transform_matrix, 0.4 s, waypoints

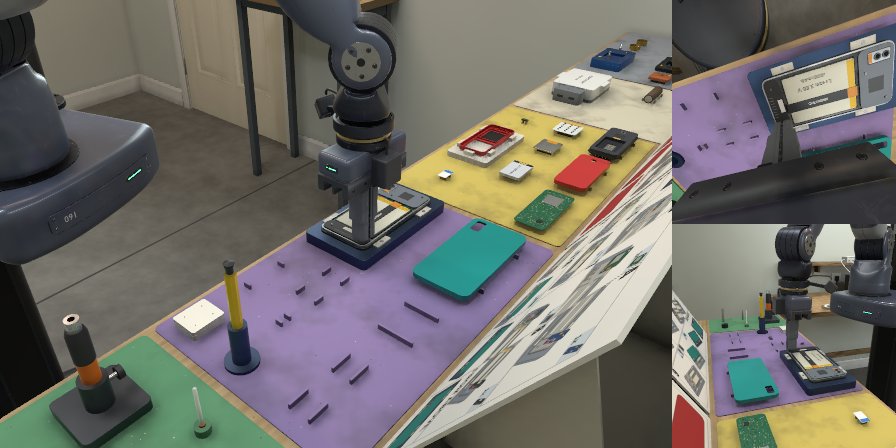R 509 114 42, 2 -1 -100, 32 95 -1, 2. Base. Camera 713 -456 449, -33 77 -55, 92 38 -1
matrix: -0.946 0.322 0.019 0.509 0.322 0.947 -0.012 0.114 -0.022 -0.005 -1.000 0.042; gripper: 0.002
base: 0.000 0.000 0.000

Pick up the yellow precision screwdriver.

matrix: -0.946 0.322 0.019 0.517 0.322 0.947 -0.012 0.111 -0.022 -0.005 -1.000 0.047; gripper: 0.006
